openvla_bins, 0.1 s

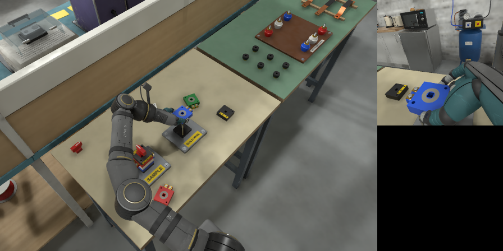R -27 -36 1042, 52 -12 85, 74 56 -37, 31, tips 12 8 104, 12 67 105, 5 38 53. Base. Camera 950, 1 -58 -82

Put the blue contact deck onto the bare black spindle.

128 129 129 128 128 128 52 128 128 128 128 128 128 128 128 128 128 128 128
